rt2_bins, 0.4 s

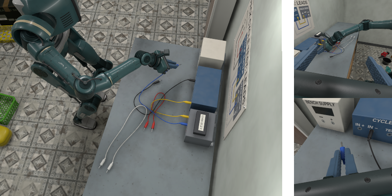R 649 -56 914, 68 40 -61, 52 -86 1, 10. L 372 218 1183, 26 -94 -22, -96 -22 -20, 110. Base. Camera 711 -874 2043, -12 47 -88, 97 23 -1

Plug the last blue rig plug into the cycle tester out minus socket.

0 132 61 133 129 128 57 255 128 128 128 128 128 128 0 128 128 128
